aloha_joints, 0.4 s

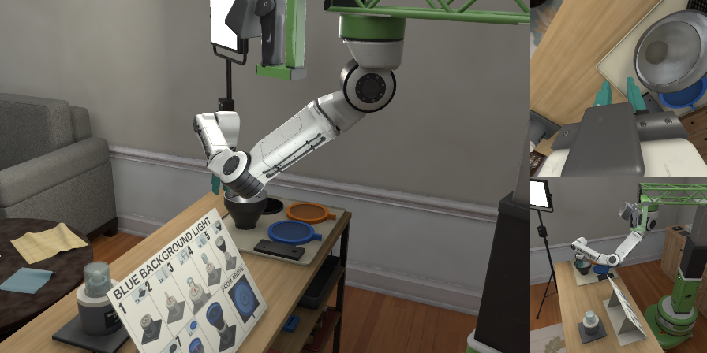R joints -41 47 66 84 -39 -97 -17, 864 -28 974, 13 2 -99, -19 -98 -5, 30. Torso joints 596. Base. Camera -285 984 1608, 64 -68 -36, -72 -69 1
[-0.708, 0.819, 1.156, 1.469, -0.675, -1.695, -0.289, 0.32, 0.596, 0.000, 0.000, 0.000]

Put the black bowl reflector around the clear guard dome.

[-0.532, 0.835, 1.080, 1.249, -0.709, -1.691, -0.342, 0.32, 0.596, 0.000, 0.000, 0.000]
